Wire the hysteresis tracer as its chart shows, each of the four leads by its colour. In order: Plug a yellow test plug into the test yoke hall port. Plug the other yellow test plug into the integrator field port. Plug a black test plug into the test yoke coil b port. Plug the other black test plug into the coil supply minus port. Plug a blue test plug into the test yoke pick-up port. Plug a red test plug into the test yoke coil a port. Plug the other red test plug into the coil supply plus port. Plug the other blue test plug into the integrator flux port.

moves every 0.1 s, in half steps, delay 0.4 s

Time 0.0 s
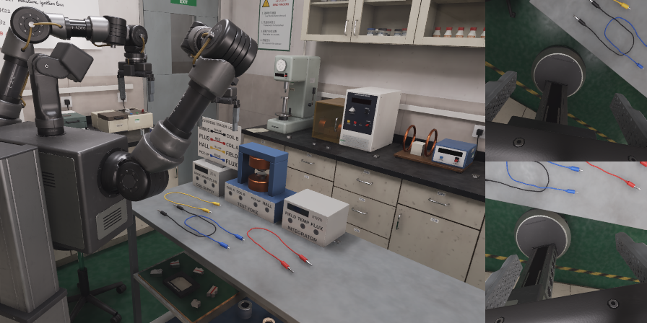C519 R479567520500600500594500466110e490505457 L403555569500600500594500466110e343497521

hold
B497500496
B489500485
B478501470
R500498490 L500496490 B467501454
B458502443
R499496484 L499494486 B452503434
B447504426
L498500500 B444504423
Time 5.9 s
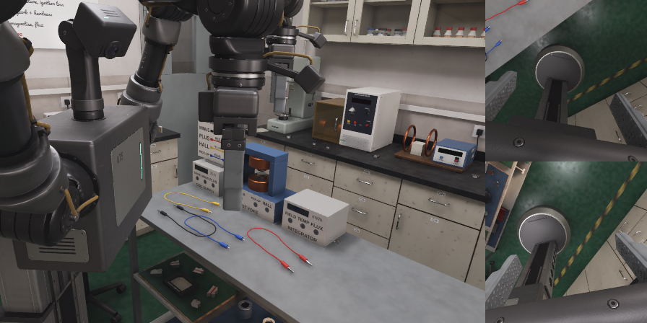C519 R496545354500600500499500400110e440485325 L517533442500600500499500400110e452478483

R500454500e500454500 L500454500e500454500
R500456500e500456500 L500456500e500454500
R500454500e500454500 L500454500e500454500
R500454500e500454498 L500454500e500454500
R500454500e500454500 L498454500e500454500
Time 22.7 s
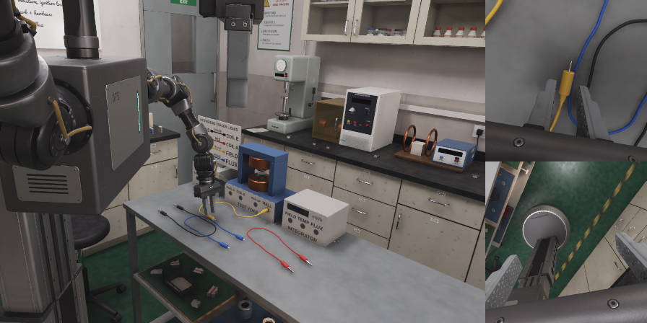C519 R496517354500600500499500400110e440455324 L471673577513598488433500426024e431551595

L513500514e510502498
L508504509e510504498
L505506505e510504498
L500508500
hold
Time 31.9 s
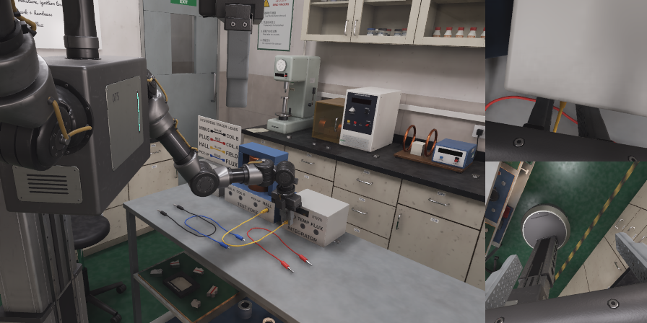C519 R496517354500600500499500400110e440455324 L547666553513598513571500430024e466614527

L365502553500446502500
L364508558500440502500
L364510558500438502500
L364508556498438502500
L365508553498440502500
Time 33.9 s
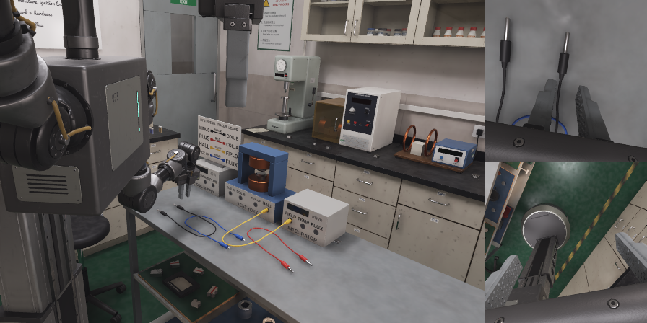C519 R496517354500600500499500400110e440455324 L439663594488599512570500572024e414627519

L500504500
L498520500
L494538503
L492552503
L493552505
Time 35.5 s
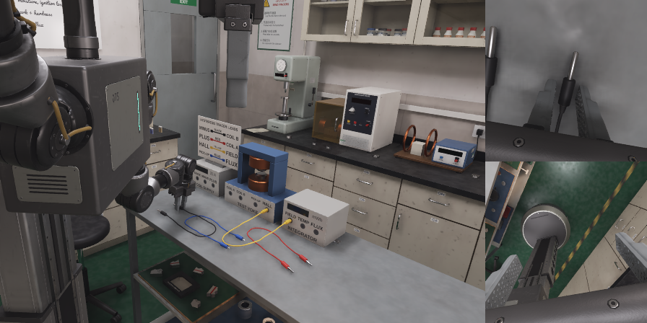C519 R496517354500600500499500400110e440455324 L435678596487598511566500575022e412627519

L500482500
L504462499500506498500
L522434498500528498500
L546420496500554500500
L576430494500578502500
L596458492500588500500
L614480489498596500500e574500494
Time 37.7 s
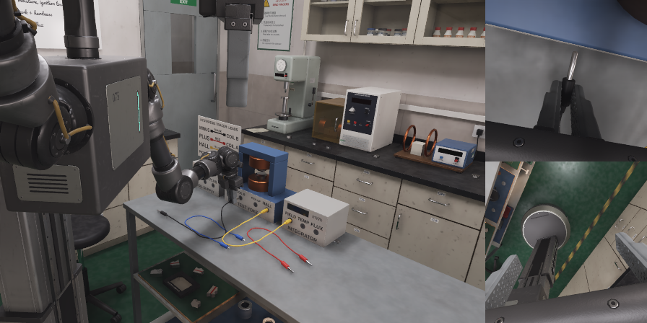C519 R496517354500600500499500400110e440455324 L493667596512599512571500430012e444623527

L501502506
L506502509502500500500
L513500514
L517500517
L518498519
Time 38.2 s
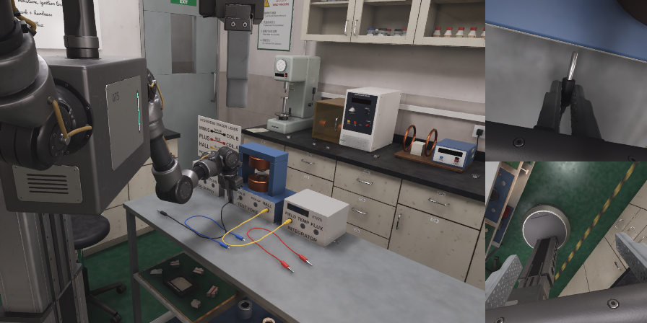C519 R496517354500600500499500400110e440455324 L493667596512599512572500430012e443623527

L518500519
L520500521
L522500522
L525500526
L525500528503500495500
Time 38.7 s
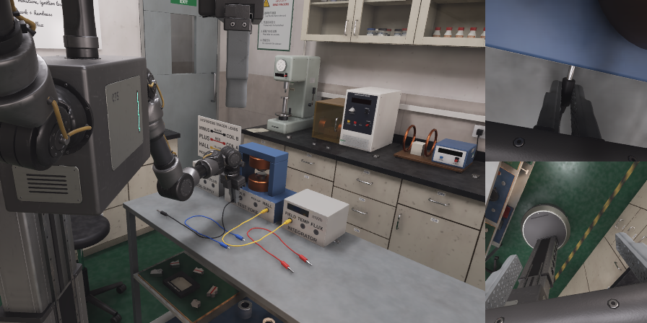C519 R496517354500600500499500400110e440455324 L496667599512598513572500430012e444622531

hold
hold
hold
L505498505
L500498500
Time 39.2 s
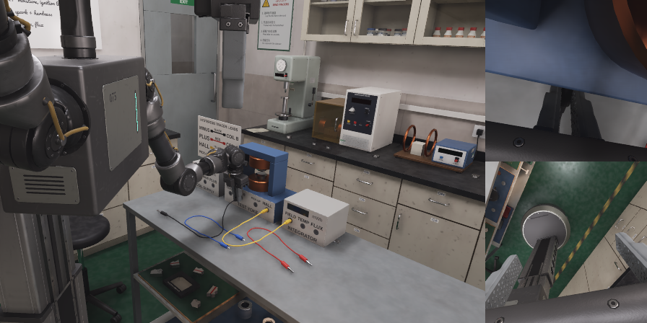C519 R496517353500600500499500400110e440455324 L499667602511599511572500430012e447619536

L500498498
hold
L500498498
hold
hold
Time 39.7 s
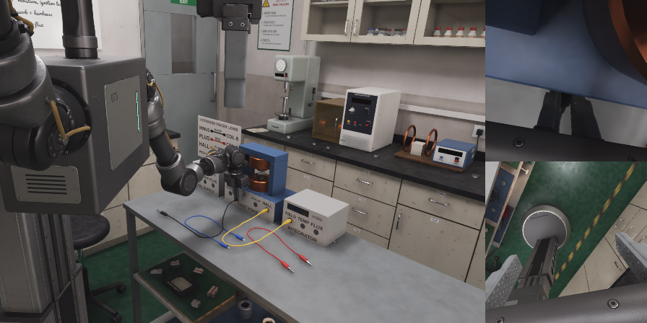C519 R496517354500600500499500400110e440455324 L499667602512599512572500430012e446619535

L500500500500500500500 B500500500
hold
hold
hold
L500500500500500500512
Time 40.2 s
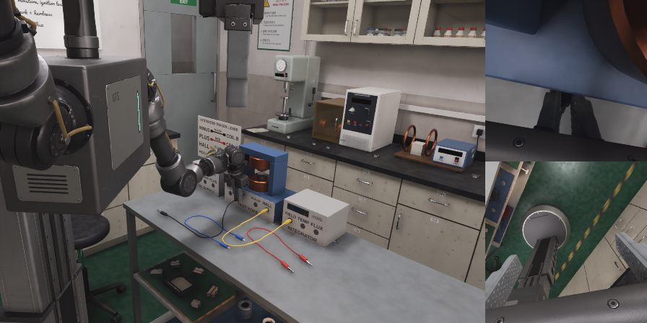C519 R496517354500600500499500400110e440455324 L499667602512598513572500430012e446620535

hold
hold
hold
L498492498502500498500
L493476493
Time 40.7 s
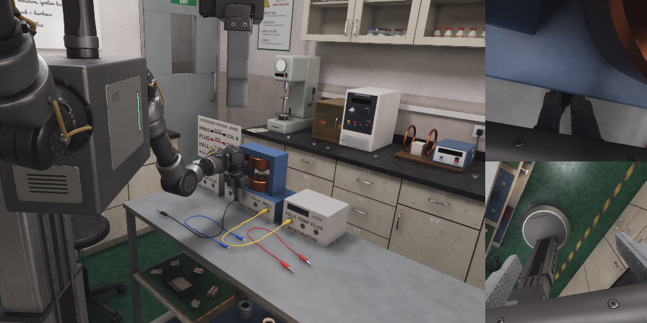C519 R496517354500600500499500400110e441455324 L499667602512599512572500430012e446619535

L477460486502494498500
L442450474500476500500
L404456467500454500500
L373476462498430500500
L361498463498414500500
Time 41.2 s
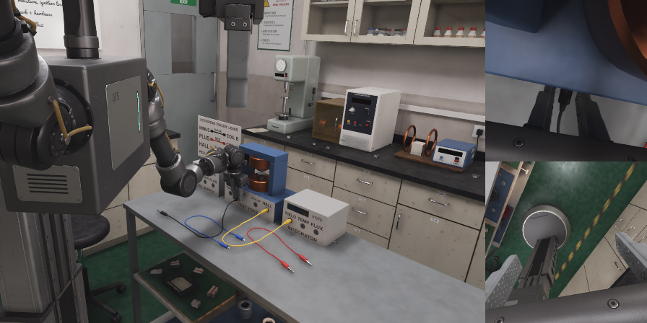C519 R496517354500600500499500400110e440455324 L498666602512598513572500430024e446620534

L353510462498406502500
L352512460498404502500
L357512461498404502500e409512450
L354510460498404500500
L361510461500408500500
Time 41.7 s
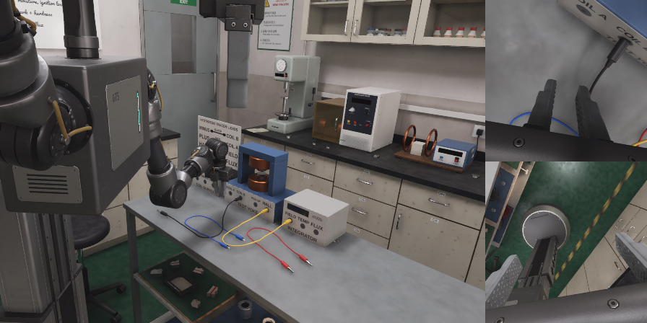C519 R496517354500600500499500400110e441455324 L476658594507598517594499465024e437626520

L369512461500414502500
L386516468498424502500
L414518477498442500500
L449522489500460500500
L477522496500476502500
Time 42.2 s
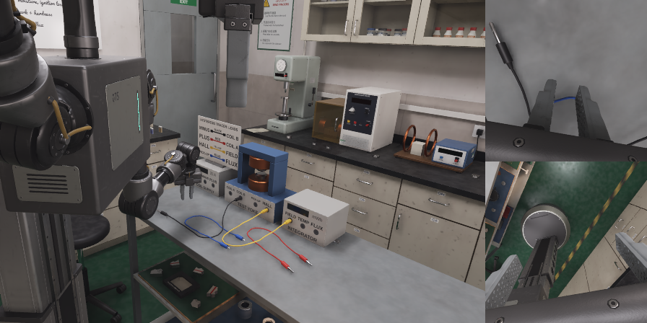C519 R496517354500600500499500400110e440455324 L441660585494599516591499542024e416629508

hold
L498504500
hold
hold
L498518500
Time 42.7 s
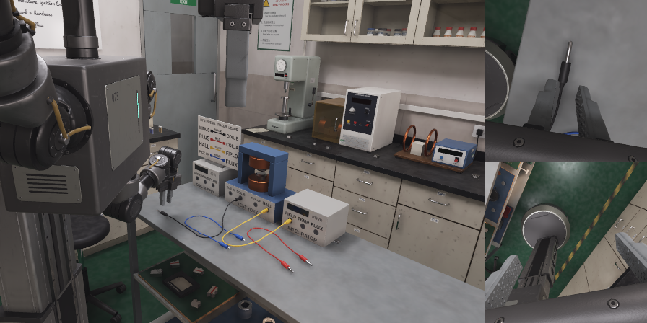C519 R496517354500600500499500400110e440455324 L423665580487599511563500578024e406628502

L494538503
L492554503
L492552503
L494540503
L496526503
L498512502
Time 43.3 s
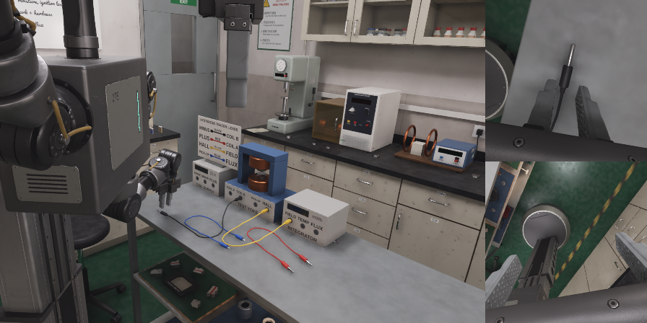C519 R496517354500600500499500400110e440455324 L422669580486598511562500579024e405628502

hold
L500500500
L500500500500500500476
hold
hold
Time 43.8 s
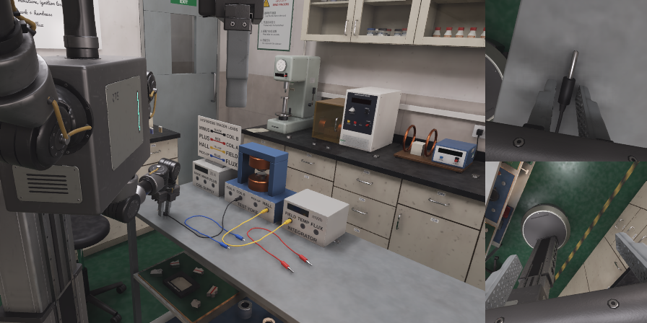C519 R496517354500600500499500400110e440455324 L421677581486598511562500579024e405628501

hold
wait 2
L500482500
L501460504500506500500
L510434523500528500500
L521420547500556500500
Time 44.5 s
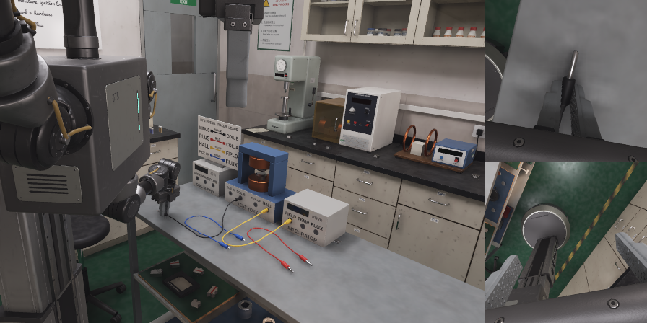C519 R496517354500600500499500400110e440455324 L421677581486598511562500579012e405628501

L533436581500580500500
L541466602500592500500
L548490615500598500500
L548496615502600500500
L550496615502602500500
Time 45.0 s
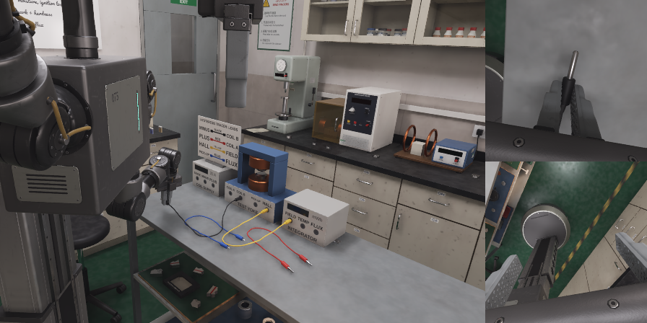C519 R496517354500600500499500400110e440455324 L423664587489598514579500561012e409628504

L549496611502600500500
L549498609502598500500
L550504603502592500500
L549514591502570500500
L544522573502544500500
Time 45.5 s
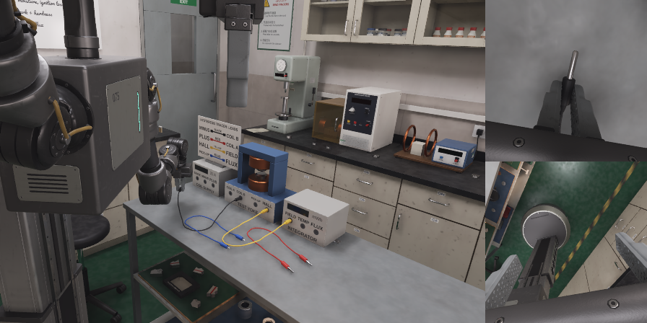C519 R496517354500600500499500400110e440455324 L435662614503599517599499483012e427626527

L534524551502520500500
L522518529
L510510510
hold
hold
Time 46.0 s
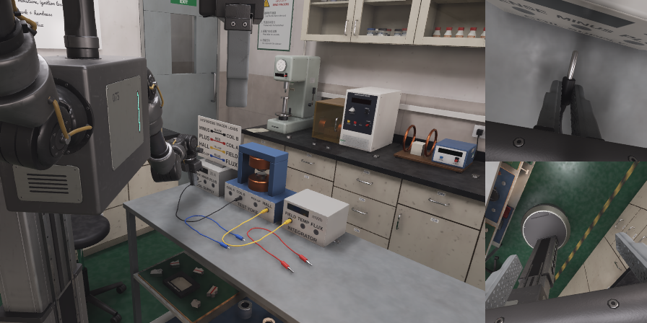C519 R496517354500600500499500400110e440455324 L447665637513598513572500430012e431613554

hold
L502502500
L507500503
L512500508
L515498516
L517500517e497482525
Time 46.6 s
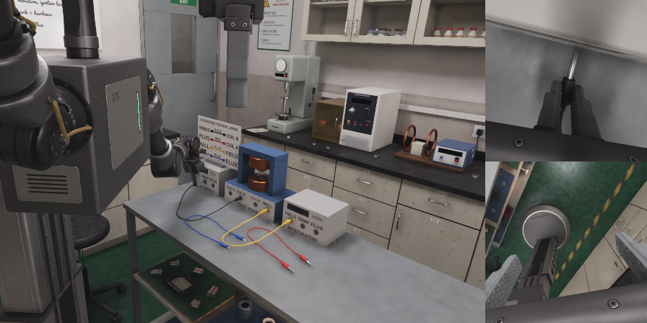C519 R496517354500600500499500400110e440455324 L449667638513598513572500430012e431612555

L518500519500502500500
L520500519
L520500521
L522500522
L525500524
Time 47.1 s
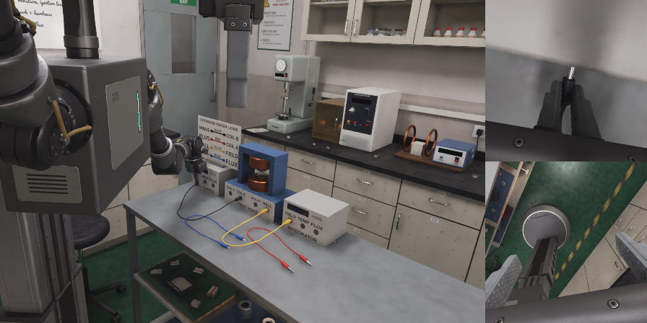C519 R496517354500600500499500400110e440455324 L452667641513598513572500431012e431610558

L520502521
hold
hold
hold
L512500512
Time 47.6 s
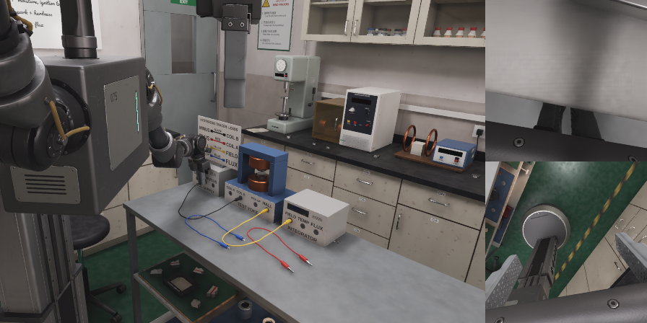C519 R496517353500600500499500400110e441455324 L455667644512599512571500430012e431605564

L508500509
L502500502
L500500498
L499500496
hold
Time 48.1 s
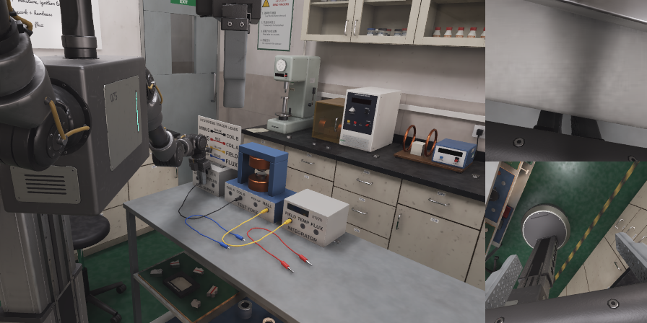C519 R496517353500600500499500400110e441455324 L455667645512599512571500430012e431604565

hold
hold
L500498498500500500500
hold
hold
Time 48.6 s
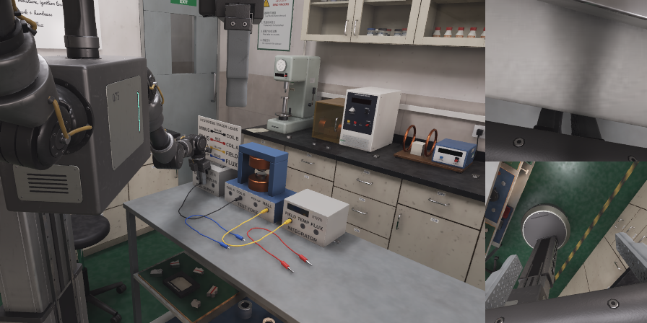C519 R496517354500600500499500400110e440455324 L455667645513598513572500430012e431606563

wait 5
L498498498500500500512
hold
hold
L500500500
hold
L498490498
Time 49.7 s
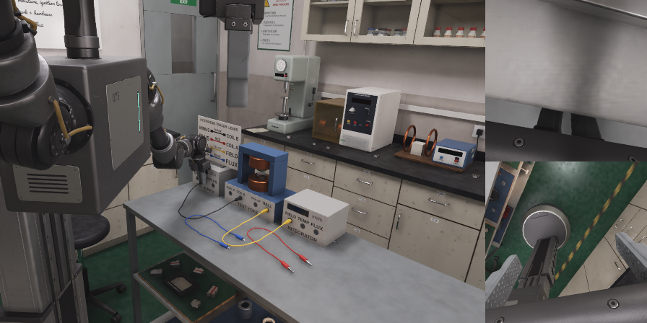C519 R496517354500600500499500400110e440455324 L455667645512598513572500430016e431606563

L494474491500500502500
L497458472512504508500
L508448444528510519500
L522456412542524527500
L539472393548538530500
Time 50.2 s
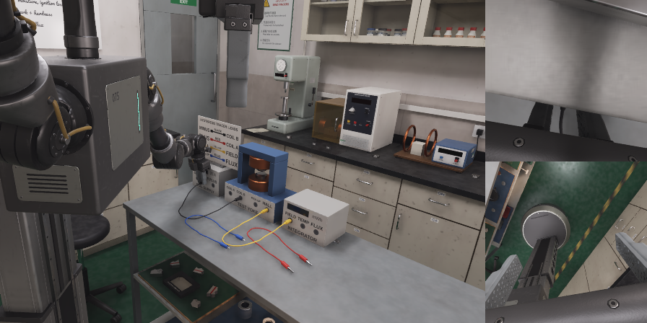C519 R496517354500600500499500400110e441455324 L454666644512598513572500430024e431606563

L551494381541550525500
L558508373526556520500
L558512373512556518500
L560512371505556517500
L561510369505556517500
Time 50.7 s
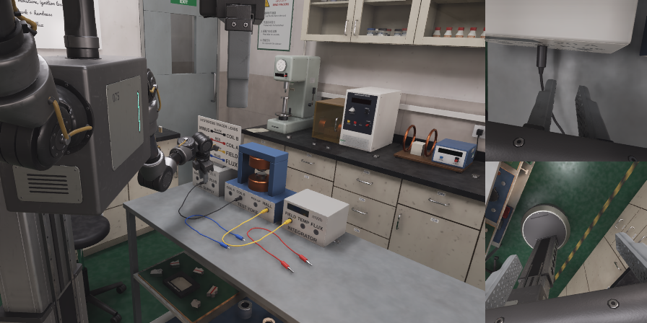C519 R497517354500600500499500400110e441455324 L459656627500592540555533424024e423619544

L563508368503556516500
L559508369503556516500
L561508367503558514500e498504488
L561510367501558514500e510508480
L561510367494558513500e531520449
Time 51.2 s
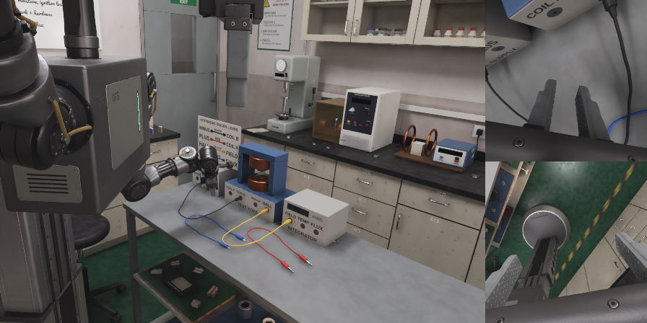C519 R496517354500600500499500400110e441455324 L473658596507587548511547412024e406623532

L560512371484554513500e558536385
L553510378474550511500e598540317
L546510386467544510500
L542512395469542508500
L537516414477536506500
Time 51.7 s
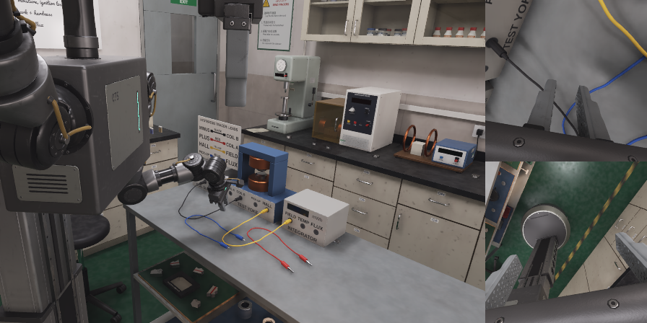C519 R496517354500600500499500400110e440455324 L487660565518589542464546419024e405624529

L525522447489528504500
L514524475494518503500
hold
L502506500
hold
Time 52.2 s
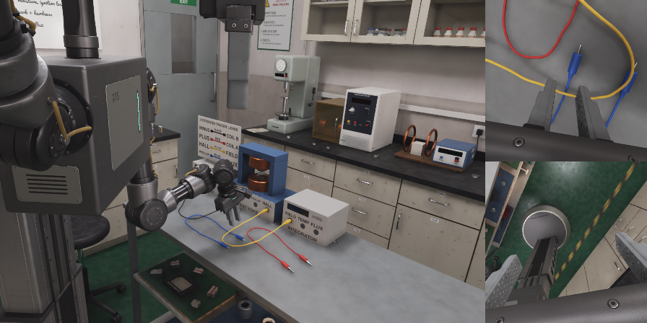C519 R497517353500600500499500400110e441455324 L498663540521597514435524428024e429628490

hold
hold
hold
Le478504512
Le465506521
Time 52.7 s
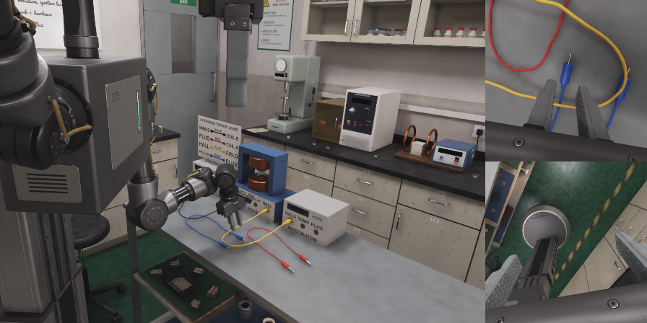C519 R496517354500600500499500400110e441455324 L499665538521597511430523432024e429628490

Le464506525
Le470504524
Le470502526
Le473502527
L503504506496500501500
